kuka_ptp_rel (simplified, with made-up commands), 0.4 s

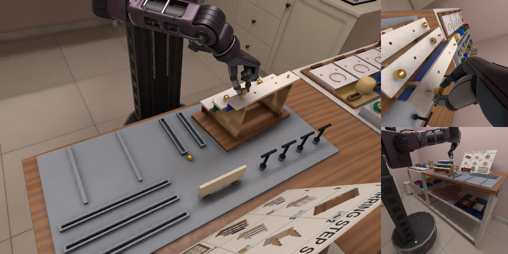R joints 102 36 -100 74 124 -53 -75, 612 -83 999, 42 4 -91, -9 100 0, 5, tips 13 27 104, 13 52 106, 5 37 54, -8 35 48, -18 35 44. Torso joints 599. Base. Camera 985 -501 1399, -57 40 -72, 51 86 8

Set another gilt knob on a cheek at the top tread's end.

PTP_REL {A1 -0.17, A2 -0.07, A3 -0.03, A4 0.12, A5 -0.18, A6 0.23, A7 0.12}
GRIP(0.0)
